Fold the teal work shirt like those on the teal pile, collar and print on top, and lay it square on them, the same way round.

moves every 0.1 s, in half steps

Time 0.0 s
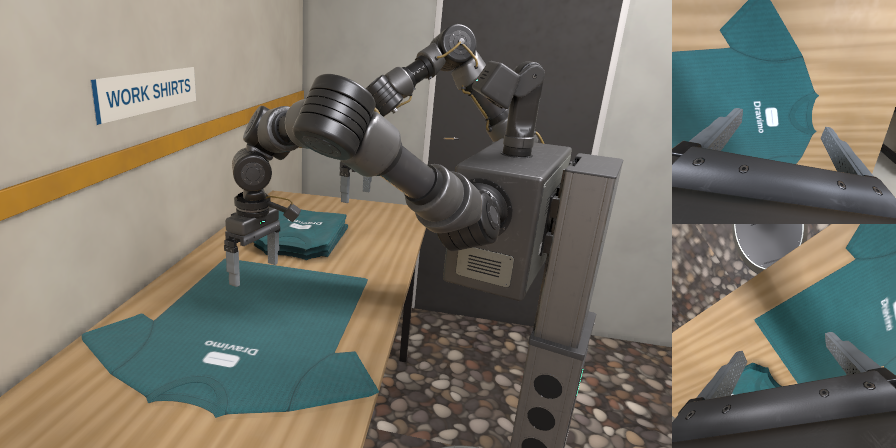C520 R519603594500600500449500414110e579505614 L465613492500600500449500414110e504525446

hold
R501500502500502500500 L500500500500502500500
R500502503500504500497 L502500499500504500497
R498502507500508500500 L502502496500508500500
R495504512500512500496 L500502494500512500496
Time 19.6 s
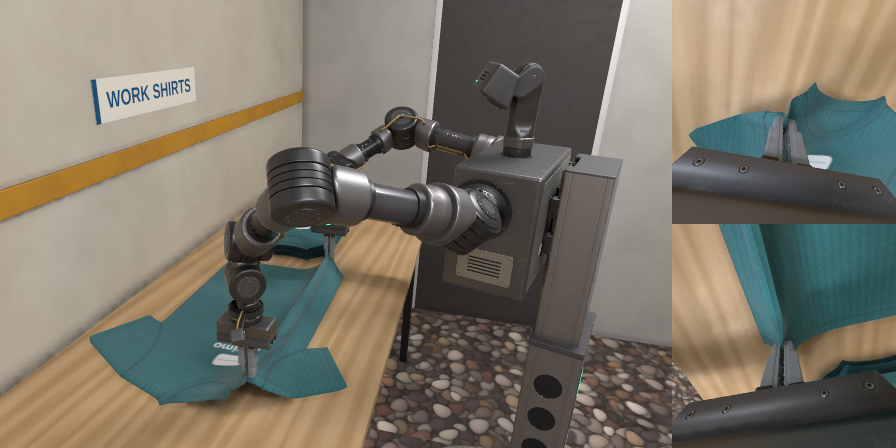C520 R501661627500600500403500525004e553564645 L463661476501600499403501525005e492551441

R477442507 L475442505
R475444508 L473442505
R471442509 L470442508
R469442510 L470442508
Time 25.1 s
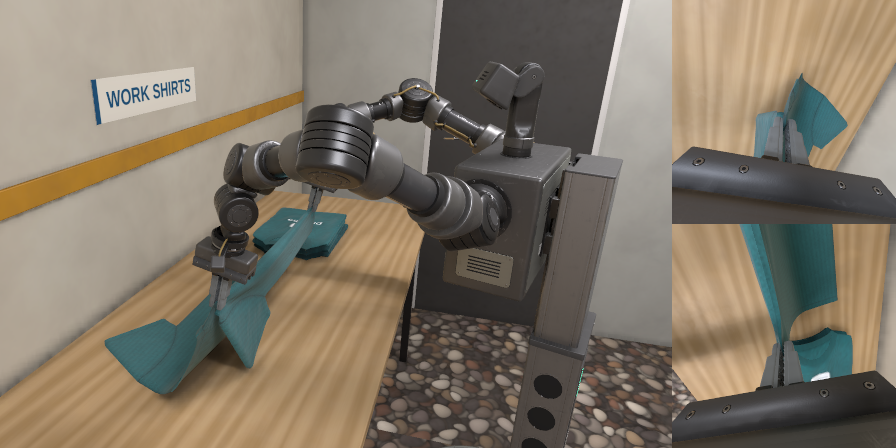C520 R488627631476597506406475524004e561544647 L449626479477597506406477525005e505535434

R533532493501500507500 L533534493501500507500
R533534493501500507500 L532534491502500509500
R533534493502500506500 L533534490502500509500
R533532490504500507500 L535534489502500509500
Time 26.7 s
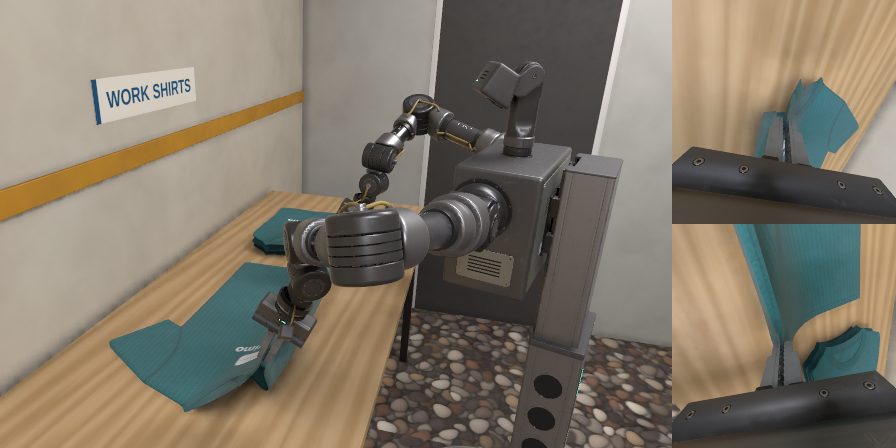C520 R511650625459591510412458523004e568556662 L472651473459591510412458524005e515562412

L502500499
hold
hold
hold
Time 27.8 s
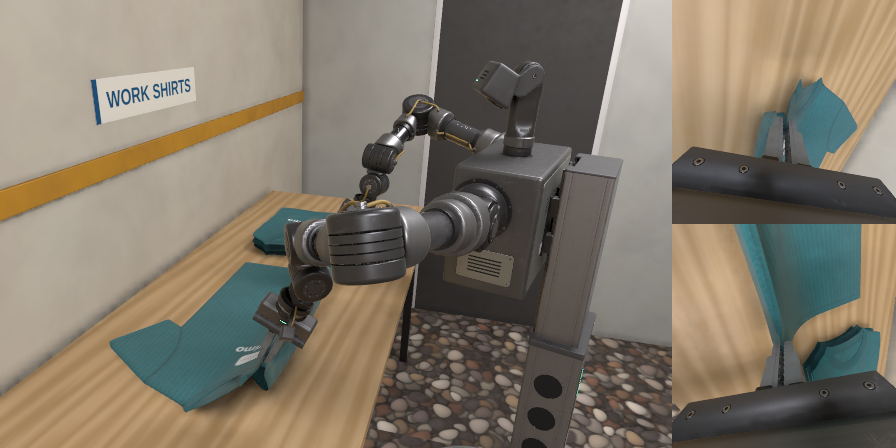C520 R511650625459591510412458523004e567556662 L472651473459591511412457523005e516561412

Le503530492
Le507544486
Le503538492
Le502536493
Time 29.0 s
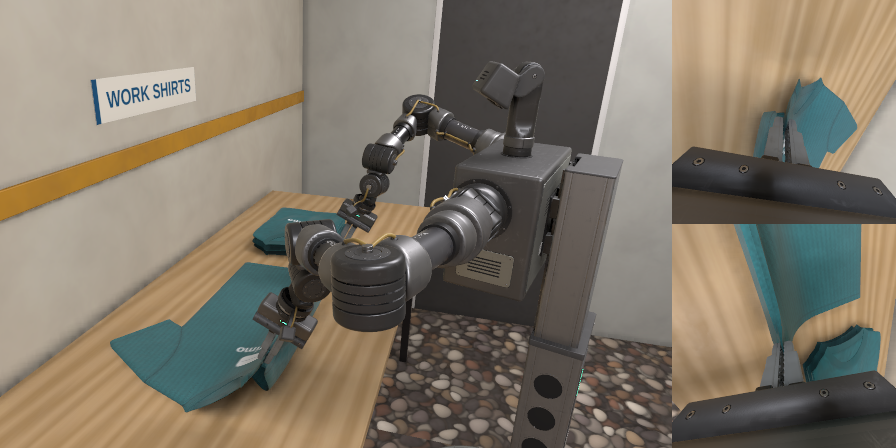C520 R511651625459591510412458523004e568556662 L472651473459590511412457523005e517575409

R507506499 L509506498501500502500
R511512498501500504500 L510510497
R516516497 L515514495501498504500e512492492
R520520496501502504500 L520520496501498504500e510494494
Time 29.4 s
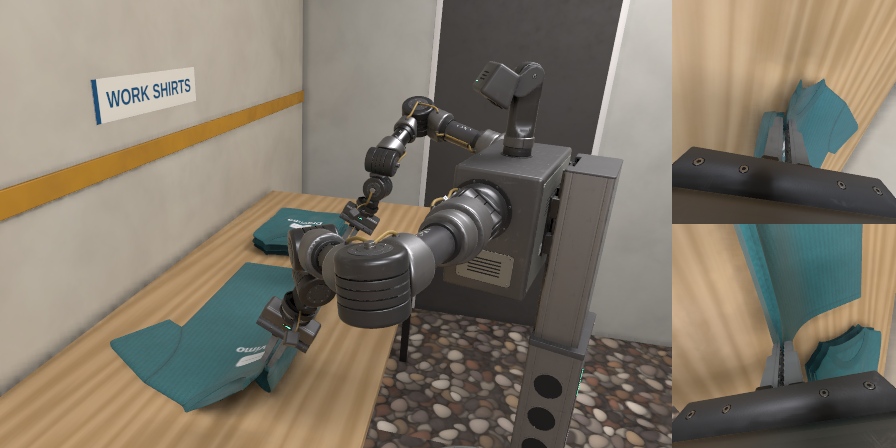C520 R513653624457590511413456522004e567558663 L474653472458590511413456522005e518573408

R523524493502502506500 L523524496501500507500e516490491
R523524493502500506500 L526526494
R526526494502500506500 L526524494502500506500
R527526495500500506500 L526526494502500506500
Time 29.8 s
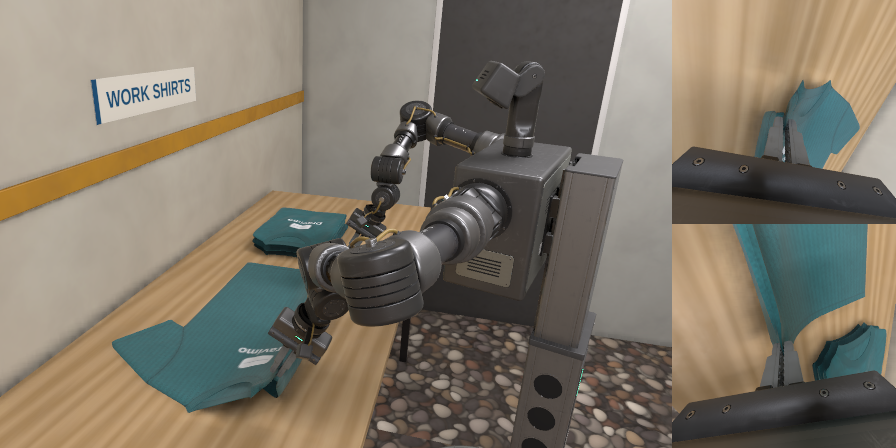C520 R518658623454588512415453522004e566562663 L479658472454588512415453521005e521571407

R526526494500500506500 L526526494501500507500
R526526494502500506500 L526524494
R526526494502500506500 L526524494501500504500
R526526494501500504500 L526524494502500506500
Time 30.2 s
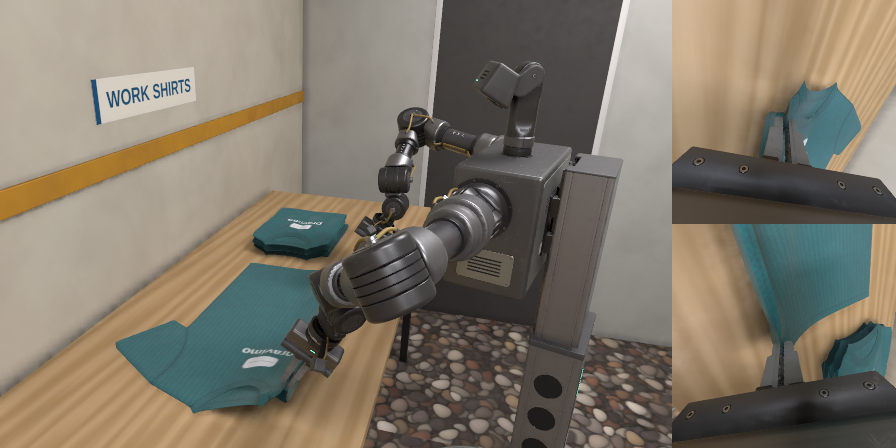C520 R523663622451586513417449522004e565567663 L484663470451586513417449521005e523570406

R528524492501500504500e492520494 L528526492502500506500
R529524494502500506500e488522489 L529524494501500504500
R528524492502500506500e487526488 L527524495501500504500
R526526494501500504500e488524489 L527524495502500506500
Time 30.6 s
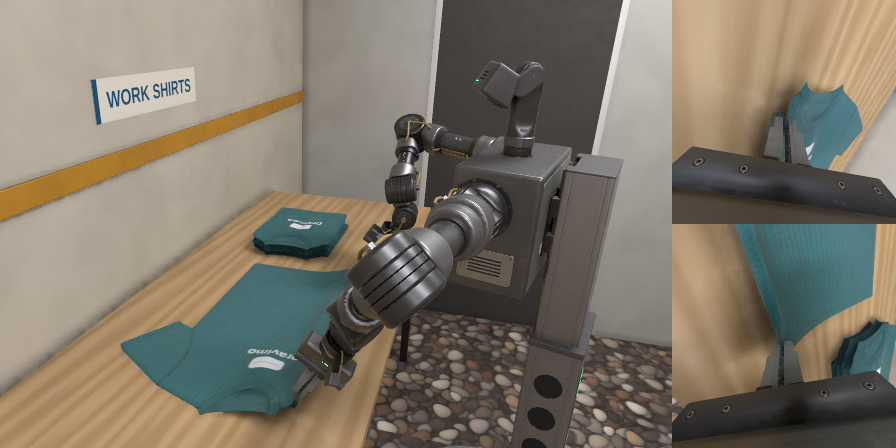C520 R528668620447584514419446521004e563572661 L489669469448584513418446521005e525570404

R528526492501500504500e487526488 L526524494
R529522494501500504500e488530489 L526520494501500504500
R530520492e489536491 L528518492501500504500
R532520494501500502500e486532483 L529518494501500504500
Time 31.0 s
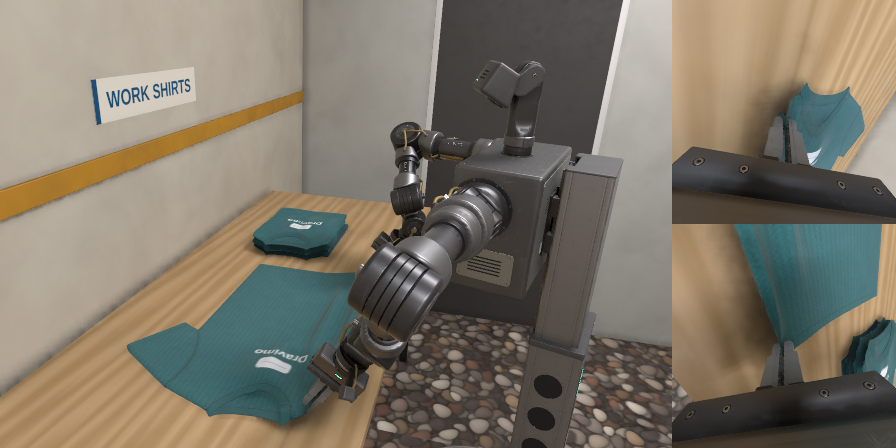C520 R534673619445583514420444521004e561578659 L495674467446583514420444520005e526575404

R526514494e483520477 L525514492
R522514495501500502500e483516477 L519512492e502528499
R515512495e486510480 L515510493e513526494
R511508498501500502500e486506480 L510506497e513520491
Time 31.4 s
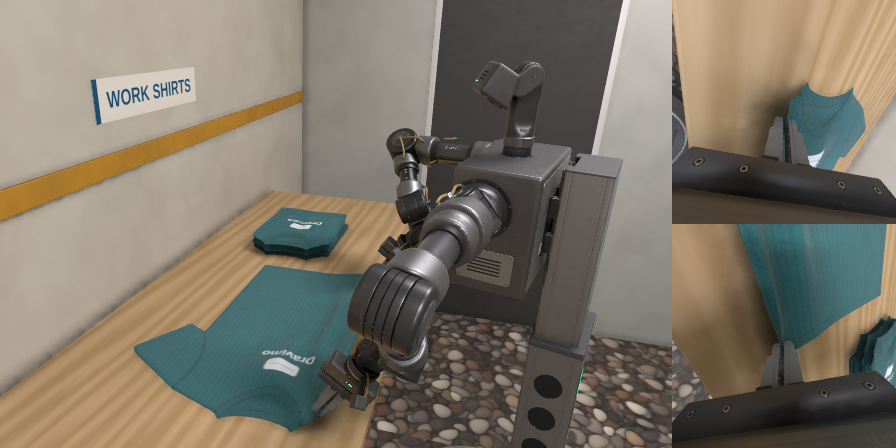C520 R539676618445582514421443521004e558582655 L499676466444582514421443520005e526581404

R509504498e491502487 L509506498500500500500e510516494
R506502500e492502494
Re499502496 L503500500
hold
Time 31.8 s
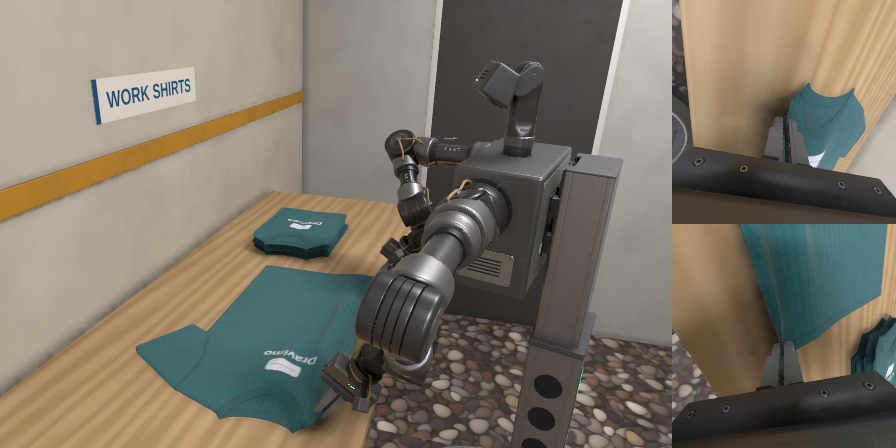C520 R540677617444582515421442520004e557582654 L500677466444582515421442520005e528583403

hold
hold
hold
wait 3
R498496501498500501521 L497496500500500500520
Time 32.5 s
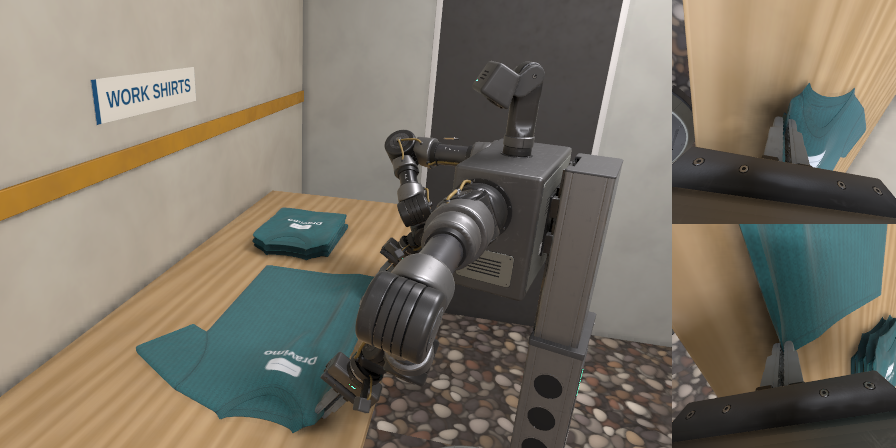C520 R540677617444582515421442520004e557583654 L501677466445582515421443520005e528583403

R498494501 L496494501e521496490
R498496501 L497494500
hold
hold
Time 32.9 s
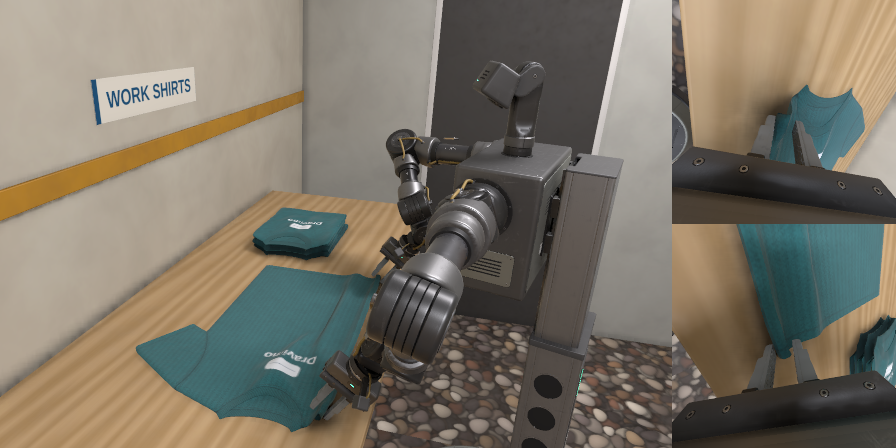C520 R540676617444582514421442521025e558582655 L500676466444582514421443520025e531581401

hold
R504496507500500497500 L500498494
R510494515 L501494486499500498500
R519488528498500494500 L504486471499500496500
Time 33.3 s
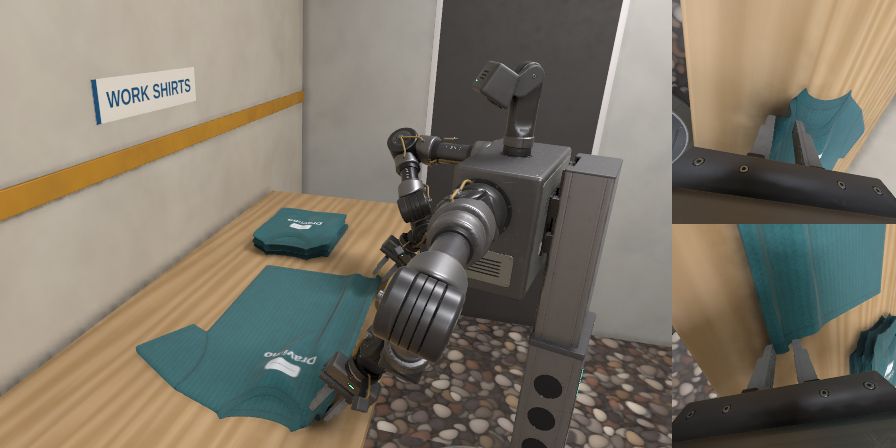C520 R541675619445582514420443521025e559581657 L500675464445582514420443520025e533580400

R525484539496500493500e561478571 L505480456498500491500
R528476548497500490500e573470579 L504476446495500488500
R526472546497500487504e577466568 L501472446495502485503
R519464541496500480500e575456560 L497466453496502480500
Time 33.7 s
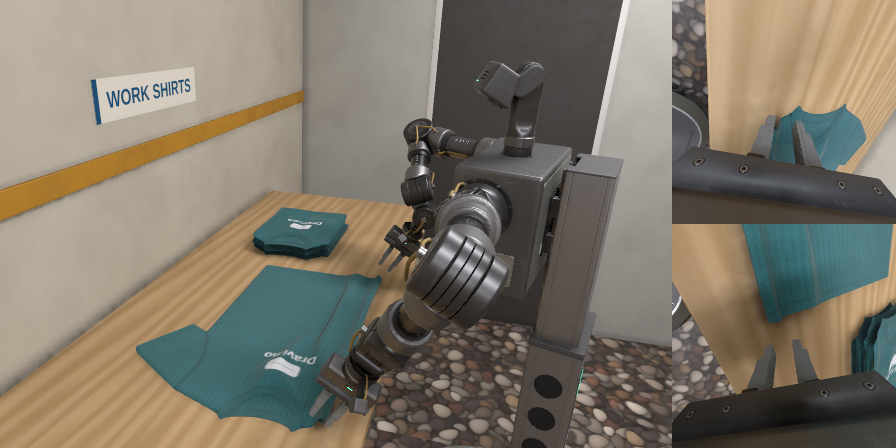C520 R546670629452587512416451522025e573576672 L500670453452587513416451522028e543565398

R511460538495500475509e566446546 L493460461495500475508
R499454530492500475500e550434528 L485454473492500475500
R491450523493500477505e534432513 L481450484493500477505
R483446517495500478500 L476448494495500478500
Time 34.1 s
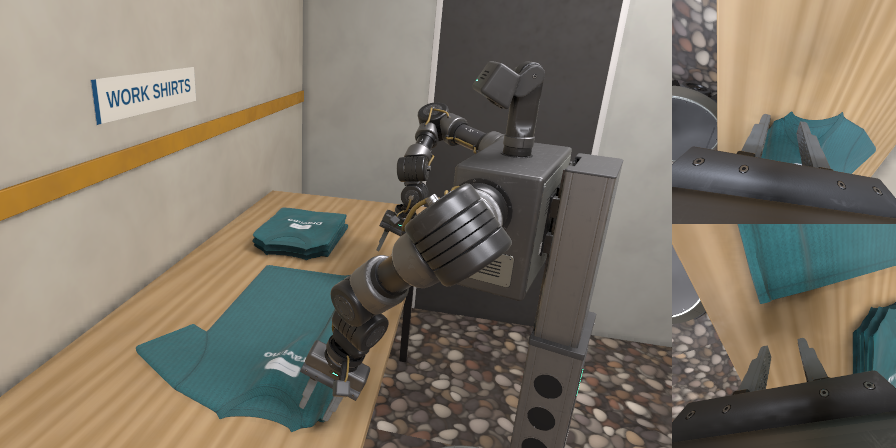C520 R546661634467594508409466524039e584564678 L498660449468594509409466524038e543553401

R479446513495500478505 L475446498495500478505
R477448510496500480500 L472448501494500481500
R477452510496500483500 L474452504494500484500
R484464506497500487500 L480464504497500487500
